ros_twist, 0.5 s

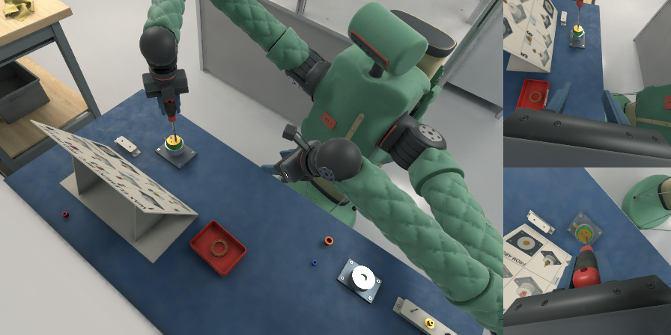R 627 -317 229, 1 0 -100, -90 44 0, 32. L 547 31 271, 1 -67 -75, -100 -1 0, 58. Base. Camera 936 282 900, -43 -36 -82, -73 68 8

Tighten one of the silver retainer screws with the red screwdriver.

right_twist: {linear: {x: 0.000, y: 0.000, z: 0.000}, angular: {x: 0.00, y: 0.01, z: -1.93}}
right_gripper: {position: 0.000}
left_twist: {linear: {x: 0.000, y: 0.000, z: 0.000}, angular: {x: 0.00, y: 0.00, z: 0.00}}
left_gripper: {position: 0.058}
cmd_vel: {linear: {x: 0.000, y: 0.000}, angular: {z: 0.000}}
